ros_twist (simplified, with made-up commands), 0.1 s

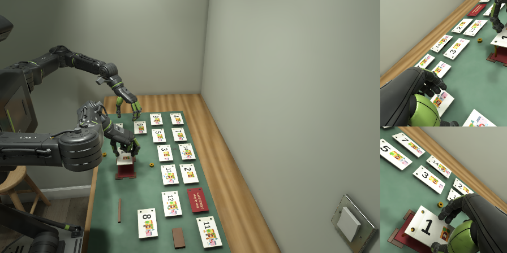R 431 -4 910, 0 0 -100, 100 0 0, 41, tips 14 19 124, 23 74 125, 6 76 125, -10 43 56, -22 41 51. L 438 250 926, -9 -19 -98, -89 45 0, 60, tips 15 -10 125, 21 -84 126, 4 -84 125, -12 -85 122, -28 -87 109. Base. Camera 482 -882 1587, 19 82 -53, 98 -19 6

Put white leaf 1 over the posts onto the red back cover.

right_twist: {linear: {x: -0.007, y: 0.004, z: -0.051}, angular: {x: 0.00, y: 0.00, z: 0.00}}
right_gripper: {position: 0.026}
right_thumb: {thumb_x: 0.000, thumb_y: 0.000, thumb_z: 0.000}
right_index: {index_x: 0.000, index_y: 0.000, index_z: 0.000}
right_middle: {middle_x: 0.000, middle_y: 0.000, middle_z: 0.000}
right_ring: {ring_x: 0.000, ring_y: 0.000, ring_z: 0.000}
right_little: {little_x: 0.000, little_y: 0.000, little_z: 0.000}
left_twist: {linear: {x: 0.000, y: 0.000, z: 0.000}, angular: {x: 0.00, y: 0.00, z: 0.00}}
left_gripper: {position: 0.060}
left_thumb: {thumb_x: 0.000, thumb_y: 0.000, thumb_z: 0.000}
left_index: {index_x: 0.000, index_y: 0.000, index_z: 0.000}
left_middle: {middle_x: 0.000, middle_y: 0.000, middle_z: 0.000}
left_ring: {ring_x: 0.000, ring_y: 0.000, ring_z: 0.000}
left_little: {little_x: 0.000, little_y: 0.000, little_z: 0.000}
cmd_vel: {linear: {x: 0.000, y: 0.000}, angular: {z: 0.00}}
